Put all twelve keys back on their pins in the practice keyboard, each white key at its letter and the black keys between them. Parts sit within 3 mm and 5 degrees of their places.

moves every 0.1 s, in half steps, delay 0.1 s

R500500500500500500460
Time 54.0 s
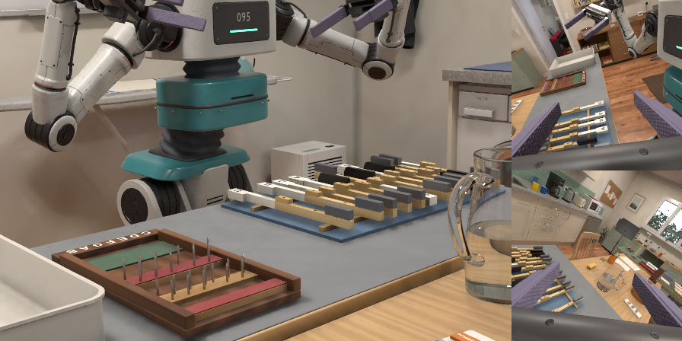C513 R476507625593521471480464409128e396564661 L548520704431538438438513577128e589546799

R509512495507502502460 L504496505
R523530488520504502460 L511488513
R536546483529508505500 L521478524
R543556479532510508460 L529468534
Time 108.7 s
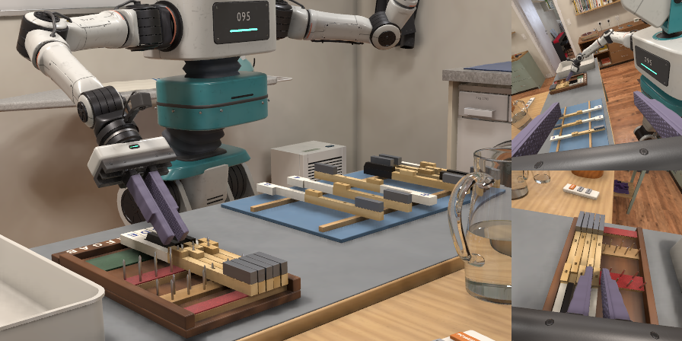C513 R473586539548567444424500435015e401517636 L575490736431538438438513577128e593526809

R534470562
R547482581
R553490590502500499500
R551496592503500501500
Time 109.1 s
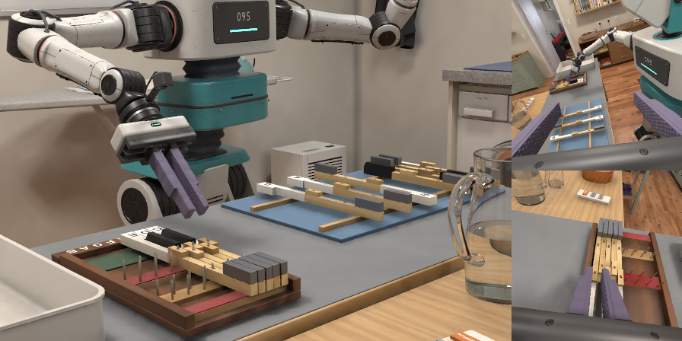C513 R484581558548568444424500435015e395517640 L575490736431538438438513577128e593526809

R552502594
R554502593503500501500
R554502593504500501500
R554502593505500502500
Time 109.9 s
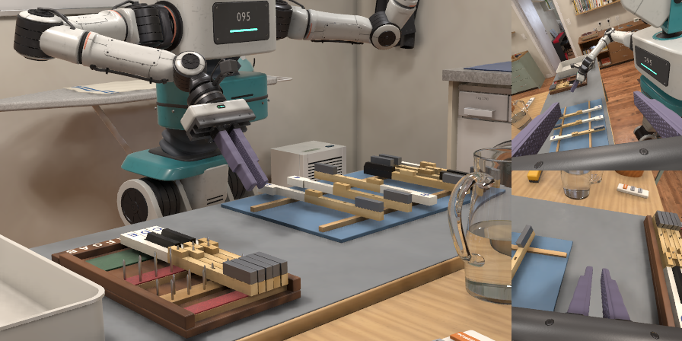C513 R506581596545571446424500435015e403515635 L575490736432538438438513577128e593526809

R552504594505500502500
R554502593
R552504594503500503500
R551506592503500503500e603486479
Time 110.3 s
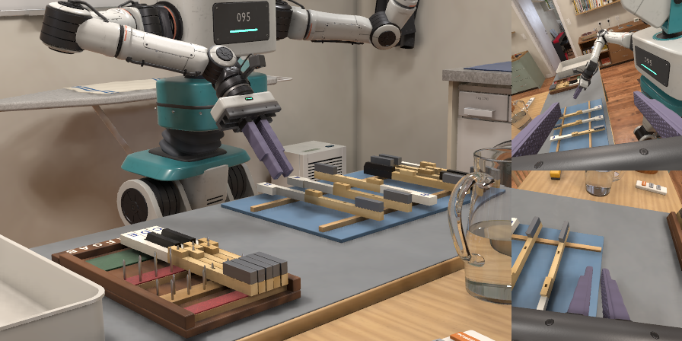C513 R518582617544573447423500436015e420512628 L575490736432538438438513577128e593526809

R549512587e603490485
R541518575503500501500e590498492
R528522550
R515522524
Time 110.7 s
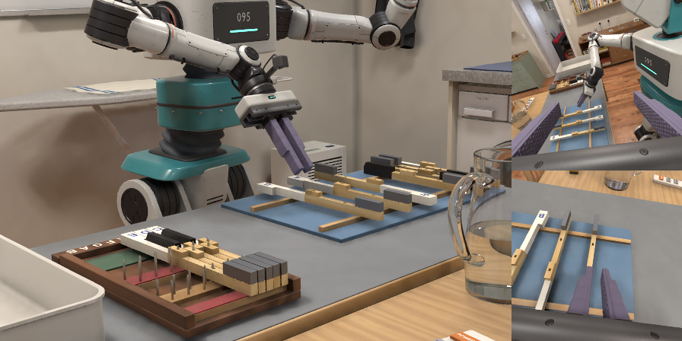C513 R527585632543574448423500436015e440511626 L575490736431538438438513577128e593526809

R505514509
hold
hold
hold
R500512500502500499513
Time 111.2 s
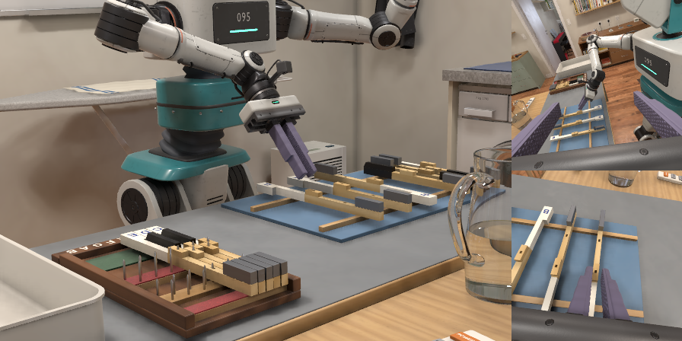C513 R528587633543574449423500436015e442512626 L575490736431538438438513577128e593526809

R500524500
R499528498
R500526500
R500516500
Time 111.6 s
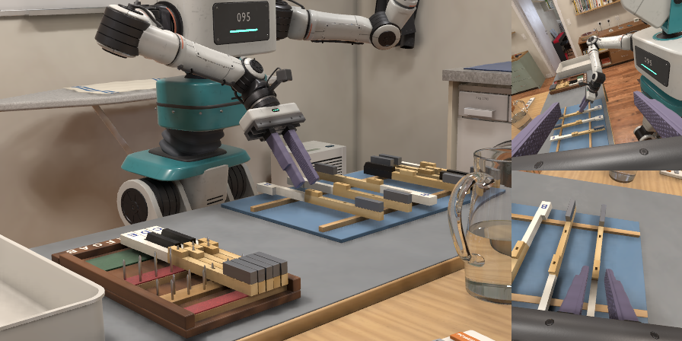C513 R528593633543574449423501436028e442515626 L575490736432538438438513577128e593526809

hold
hold
hold
R500498500500498500472
hold
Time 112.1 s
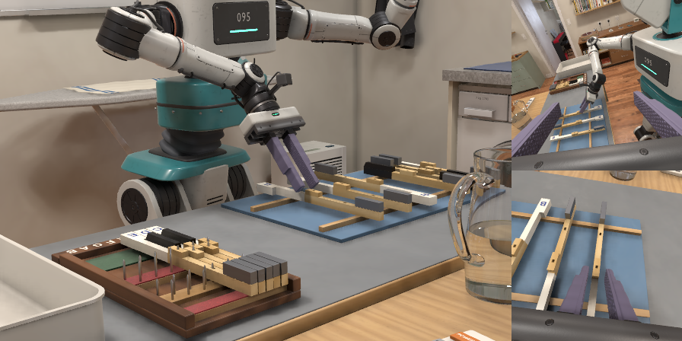C513 R528593633543574449424501435028e442516626 L575490736431538438438513577128e593526809

R500500500
hold
hold
hold
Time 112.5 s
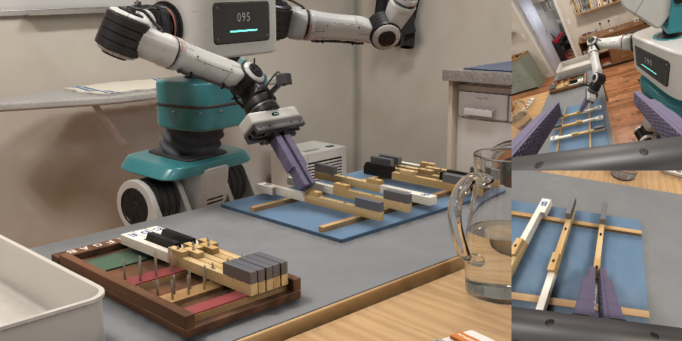C513 R528593633544574450424501435000e442516626 L575490736431538438438513577128e593526809

hold
hold
R500500500500500500528
hold
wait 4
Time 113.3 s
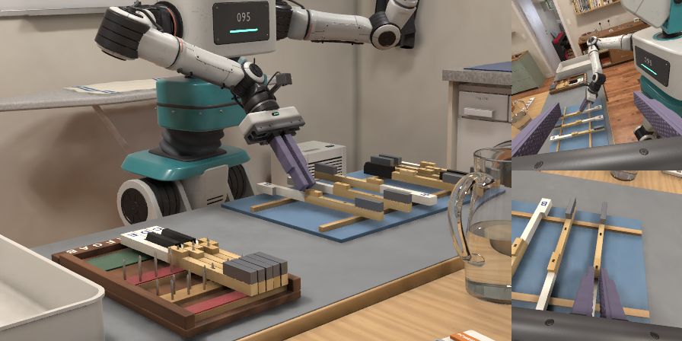C513 R528593633544574450424501435028e442516626 L575490736431538438438513577128e593526809

hold
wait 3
R512500487
R523500475e511494502
R525500470e516488503
